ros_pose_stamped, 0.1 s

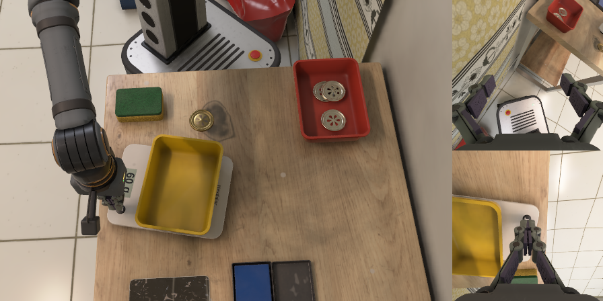R 422 -623 62, 0 1 -100, -77 -63 0, 0. L 282 112 132, 65 -37 -66, -22 -93 31, 106. Camera 801 -722 959, -30 31 -90, 74 67 -1
right_pose: {position: {x: 0.4224, y: -0.6229, z: 0.0623}, orientation: {x: -0.904, y: 0.428, z: 0.001, w: 0.003}}
right_gripper: {position: 0.0000}
left_pose: {position: {x: 0.2825, y: 0.1122, z: 0.1318}, orientation: {x: 0.911, y: -0.044, z: 0.365, w: 0.188}}
left_gripper: {position: 0.1060}

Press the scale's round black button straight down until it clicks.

right_pose: {position: {x: 0.4236, y: -0.6228, z: 0.0374}, orientation: {x: -0.904, y: 0.428, z: 0.000, w: 0.001}}
